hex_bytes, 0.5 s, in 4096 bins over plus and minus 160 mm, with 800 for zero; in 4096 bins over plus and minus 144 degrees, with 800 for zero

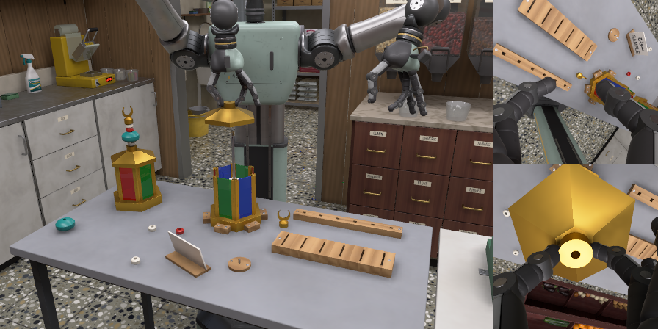R -55 274 1219, 3 100 0, 100 -3 7, 25, tips 0 -23 144, 23 78 145, 0 20 146, -23 78 145. L 332 246 1062, -38 90 -22, -90 -41 -14, 40, tips 0 30 145, 23 -103 129, 0 -28 147, -23 -102 129. Base. Camera 1489, -1 36 93, 100 2 0

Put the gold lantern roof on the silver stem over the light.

80E8338E68018037E2EAD8008008008008008008008008008008008007FF805801800800800AE0800800800800800800800800800800800800800800800
